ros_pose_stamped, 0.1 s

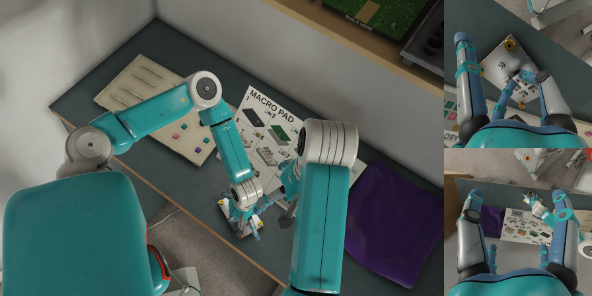R 419 35 559, 0 0 -100, -1 100 0, 126, tips 0 -73 123, 72 0 123, 0 72 123, -72 0 123. L 398 191 46, 0 0 -100, -93 -37 0, 10, tips 0 12 123, 87 0 116, 0 -12 124, -89 0 115. Base. Camera 194 -184 1245, 15 46 -88, 97 -25 4
right_pose: {position: {x: 0.4187, y: 0.0348, z: 0.5589}, orientation: {x: 0.003, y: -1.000, z: 0.000, w: 0.001}}
right_gripper: {position: 0.1261}
right_thumb: {thumb_x: 0.0000, thumb_y: -0.0726, thumb_z: 0.1232}
right_index: {index_x: 0.0724, index_y: 0.0000, index_z: 0.1233}
right_middle: {middle_x: 0.0000, middle_y: 0.0724, middle_z: 0.1233}
right_ring: {ring_x: -0.0724, ring_y: 0.0000, ring_z: 0.1233}
left_pose: {position: {x: 0.3981, y: 0.1913, z: 0.0459}, orientation: {x: 0.829, y: -0.560, z: -0.001, w: 0.001}}
left_gripper: {position: 0.0100}
left_thumb: {thumb_x: 0.0000, thumb_y: 0.0119, thumb_z: 0.1233}
left_index: {index_x: 0.0870, index_y: 0.0000, index_z: 0.1161}
left_middle: {middle_x: 0.0000, middle_y: -0.0116, middle_z: 0.1238}
left_ring: {ring_x: -0.0891, ring_y: 0.0000, ring_z: 0.1146}
base: {forward: 0.0000, left: 0.0000, turn_left: 0.000}

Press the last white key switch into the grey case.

right_pose: {position: {x: 0.4188, y: 0.0349, z: 0.5589}, orientation: {x: 0.003, y: -1.000, z: 0.000, w: 0.001}}
left_pose: {position: {x: 0.3982, y: 0.1911, z: 0.0369}, orientation: {x: 0.828, y: -0.561, z: -0.002, w: 0.008}}
left_gripper: {position: 0.0000}
left_thumb: {thumb_x: 0.0000, thumb_y: 0.0070, thumb_z: 0.1209}
left_index: {index_x: 0.0890, index_y: 0.0000, index_z: 0.1151}
left_middle: {middle_x: 0.0000, middle_y: -0.0039, middle_z: 0.1197}
left_ring: {ring_x: -0.0896, ring_y: 0.0000, ring_z: 0.1145}
